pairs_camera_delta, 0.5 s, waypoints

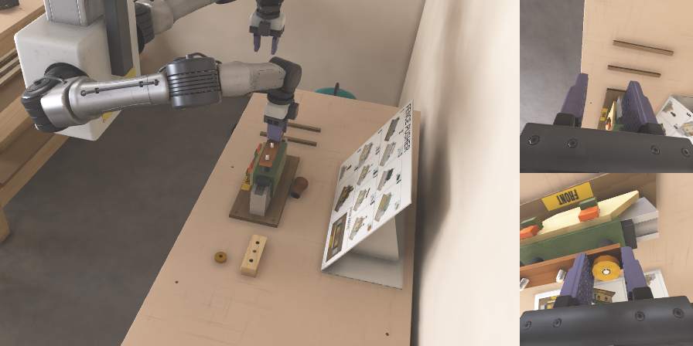R 46 -113 1464, -7 78 63, 34 -57 74, 35. L 18 -381 1642, -6 77 63, 97 20 -16, 42. Base. Camera 989, 6 -77 -63

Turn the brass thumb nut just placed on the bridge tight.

R: position x=+0 y=+0 z=+0 rotation rx=+3.8 ry=-47.2 rz=-38.6 | L: position x=+0 y=+0 z=+0 rotation rx=+0.0 ry=+0.2 rz=+0.1 | base forward=+0 left=+0 turn_left=+0.0
